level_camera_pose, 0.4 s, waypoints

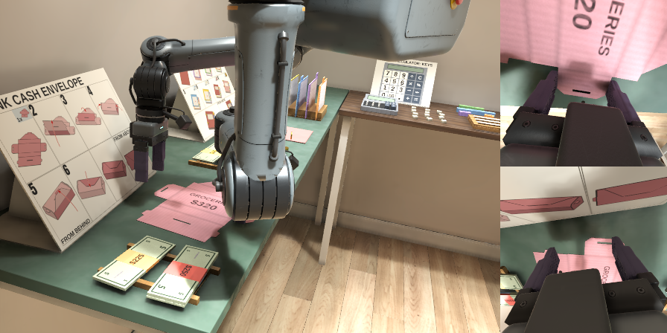R -200 427 995, 1 100 -9, 21 9 97, 86. L 38 475 928, 0 100 0, 42 0 91, 79. Base. Camera 489, 3 37 93, 100 -9 0
R450607499501600491521509597086 L509619482500600500542500591079 B500500500

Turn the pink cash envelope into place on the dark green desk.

R459602514501600496494504600086 L510619480500600500542500591094
